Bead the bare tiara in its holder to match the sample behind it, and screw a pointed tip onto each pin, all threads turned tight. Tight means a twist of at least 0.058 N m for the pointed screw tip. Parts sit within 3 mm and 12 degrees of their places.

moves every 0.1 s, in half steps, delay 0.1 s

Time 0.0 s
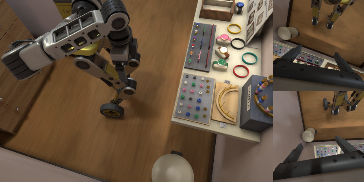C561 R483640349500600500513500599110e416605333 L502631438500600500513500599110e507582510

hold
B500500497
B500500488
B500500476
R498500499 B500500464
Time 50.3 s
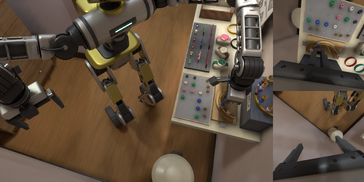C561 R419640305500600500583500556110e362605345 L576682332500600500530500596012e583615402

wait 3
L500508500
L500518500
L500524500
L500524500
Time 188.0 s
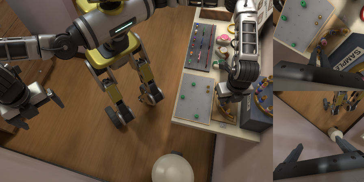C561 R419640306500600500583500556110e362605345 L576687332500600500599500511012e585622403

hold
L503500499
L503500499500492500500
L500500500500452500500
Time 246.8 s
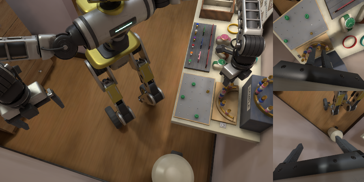C561 R419640306500600500583500556110e362605345 L581679350500600499581500559020e590620421

L474502504502396501500e497490497
L474518504500392500500e499498497
L477528503500388500500e499498497
L480530502500388500500
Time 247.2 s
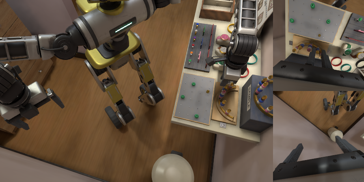C561 R419640306500600500583500556110e362605345 L576680351500600500517500599020e589617421

L481532503500388500500
L483534504500388500500
L483536504500386500500
L481538503500386500500e499504491
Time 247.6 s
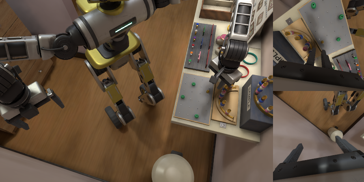C561 R419640306500600500583500556110e362605345 L572687351500600500439500579020e589618420

L481542503500390500500e498502488
L481542503500398500500e498504488
L486534503500430500500
L491522501500464500500
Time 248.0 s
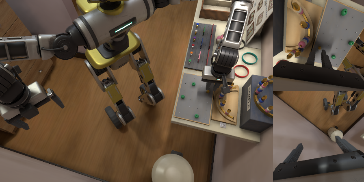C561 R419640306500600500583500556110e362605345 L568696352500600501401500515020e589619417

L496510500
hold
hold
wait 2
L500512500
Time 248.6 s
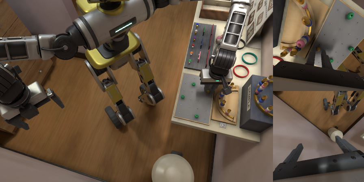C561 R419640306500600500583500556110e362605345 L567698352500600500400500506020e589620417

L500522500
L500524500
L500518500498498499500
L500512500
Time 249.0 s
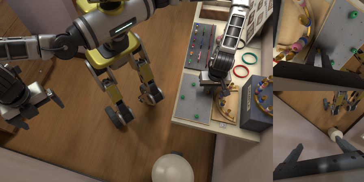C561 R419640305500600500583500556110e362605345 L567701352500600500400500506020e589621416

L500504500500500500500
L500500500
L500500500500500500489
hold
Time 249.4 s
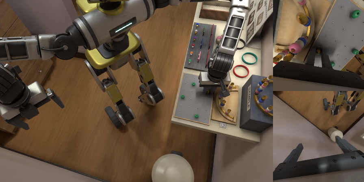C561 R419640305500600500583500556110e362605345 L567703352500600500400500506019e589622416

hold
hold
L500500500500500500496
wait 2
L500482500500492500500
L501464498500480500500
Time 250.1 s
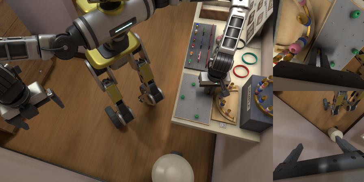C561 R419640306500600500583500556110e362605345 L567702352500600500400500505012e589622416

L505442493500448500500
L512426486500418500500e494464504
L523422477500398500500e490458498
L527428470502392501500
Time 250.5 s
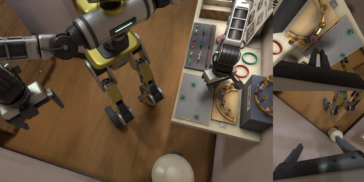C561 R419640306500600500583500556110e362605345 L569689350500600499408500461012e589617417

L532438465502402501500
L532446464500420500500
L525464471500450500500
L516480483500478500500
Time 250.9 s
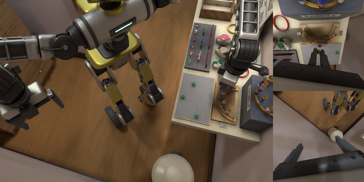C561 R419640306500600500583500556110e362605345 L575676343500600500451500413012e586611414

L508492492
hold
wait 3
L500500500500498500500
hold
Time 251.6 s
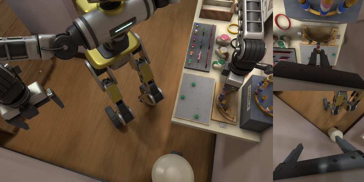C561 R419640306500600500583500556110e362605345 L577675341499600500455500411012e585610412

hold
L499512502
L499522502
L499526502
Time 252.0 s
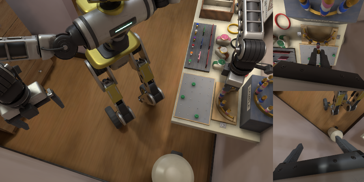C561 R419640306500600500583500556110e362605345 L577675341500600500456500410012e585610412

L500524500
L500518500
L502512501500508500500
L500506500498548499500
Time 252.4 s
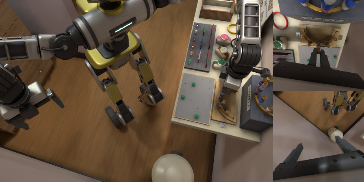C561 R419640306500600500583500556110e362605345 L577681342499600500456500410012e586613412

L500502500498590499500e502504501
L500502500500610500500
L500502500500614500500
L500502500500612500500
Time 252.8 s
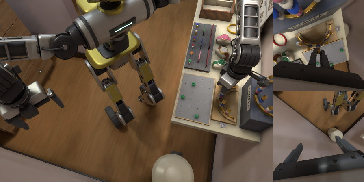C561 R419640306500600500583500556110e362605345 L577681342500600500416500446012e586614412

L500502500500614500500
L500502500500614500500e502506501
L500502500500614500500
L500502500500614500500
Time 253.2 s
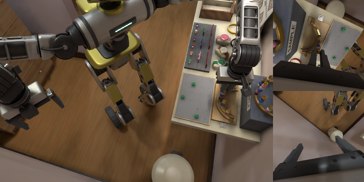C561 R419640306500600500583500556110e362605345 L577681342500600500403500526012e587616412

L500502500500614500500
L500502500500614500500
L500502500500614500500e501504503
L500502500500614500500
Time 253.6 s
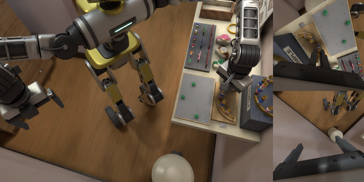C561 R419640306500600500583500556110e362605345 L577681342500600500454500589012e588618412

L500502500500614500500
L500502500500614500500
L500502500500614500500
L500502500500614500500e501502503
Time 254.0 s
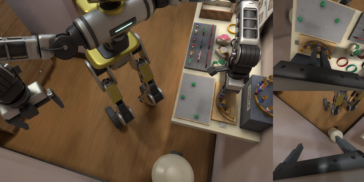C561 R419640306500600500583500556110e362605345 L577681342500600500535500594012e588620412

L500502500500614500500
L500502500500614500500
L500502500500606500500
L500502500500568500500
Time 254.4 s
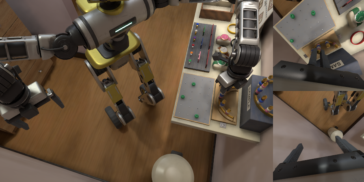C561 R419640306500600500583500556110e362605345 L577681342500600500593500536012e588621413

hold
hold
hold
L500502500500500500510
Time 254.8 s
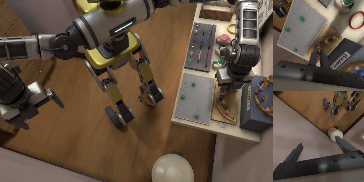C561 R419640306500600500583500556110e362605345 L577681342500600500600500507012e588622413

L500500500500500500507
hold
hold
L500500500500474500500
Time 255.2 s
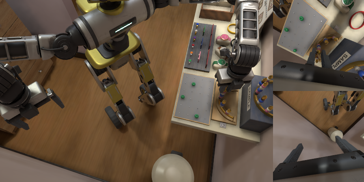C561 R419640306500600500583500556110e362605345 L577681342500600500600500507019e588622413

L500500500500430500500e498492499
L500500500500398500500
L501498498499388502500
L501500498499386502500
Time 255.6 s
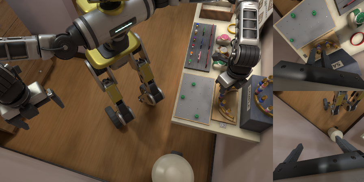C561 R419640306500600500583500556110e362605345 L576681342500600500582500557019e588621413

L502500501500386500500e498490499
L500500500500386500500
L500500500500386500500
L500500500500386500500e498492499
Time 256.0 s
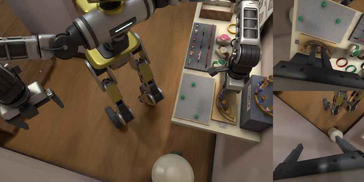C561 R419640306500600500583500556110e362605345 L577681341500600500513500599019e588619413

L500500500500386500500
L500500500500386500500
L500502500500386500500e497488501
L500500500500386500500
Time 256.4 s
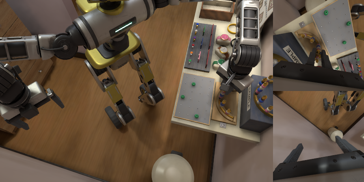C561 R419640306500600500583500556110e362605345 L577681341500600500435500576019e588618412

L498498499500386500500
L500500500500386500500
L500500500500386500500e496488498
L500500500500386500500
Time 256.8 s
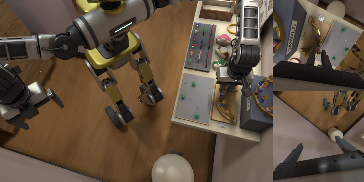C561 R419640306500600500583500556110e362605345 L577681341500600500400500503019e587616412

L500498500500386500500
L500500500500386500500
L500500500500386500500e494484498
L500500500500412500490
